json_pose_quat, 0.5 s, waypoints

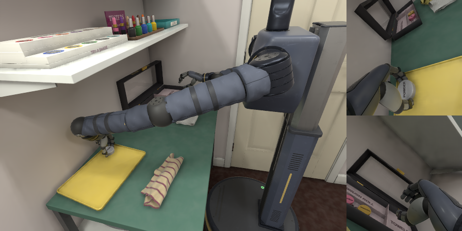R 503 -286 596, 76 1 -65, 65 1 76, 28, tips 15 25 124, 21 68 125, 4 68 125, -12 68 122, -27 71 109. L 677 297 480, 0 0 -100, -32 95 0, 46, tips 15 -16 124, 23 -76 125, 6 -77 125, -9 -40 59, -21 -39 54. Base. Camera 141 797 1021, 33 -80 -50, -94 -35 -6
{"right": {"position": [0.503, -0.286, 0.596], "rotation": [0.296, 0.637, 0.646, 0.299], "gripper": 0.028, "thumb": [0.015, 0.025, 0.124], "index": [0.021, 0.068, 0.125], "middle": [0.004, 0.068, 0.125], "ring": [-0.012, 0.068, 0.122], "little": [-0.027, 0.071, 0.109]}, "left": {"position": [0.677, 0.297, 0.480], "rotation": [0.001, 0.160, -0.987, -0.001], "gripper": 0.046, "thumb": [0.015, -0.016, 0.124], "index": [0.023, -0.076, 0.125], "middle": [0.006, -0.077, 0.125], "ring": [-0.009, -0.040, 0.059], "little": [-0.021, -0.039, 0.054]}, "base": [0.000, 0.000, 0.000]}

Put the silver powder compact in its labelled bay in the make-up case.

{"right": {"thumb": [0.015, 0.026, 0.124], "little": [-0.028, 0.071, 0.109]}, "left": {"position": [0.672, 0.286, 0.515], "gripper": 0.031, "thumb": [0.016, -0.029, 0.122], "index": [0.023, -0.069, 0.124], "middle": [0.006, -0.069, 0.123], "ring": [-0.010, -0.041, 0.057], "little": [-0.021, -0.041, 0.052]}}
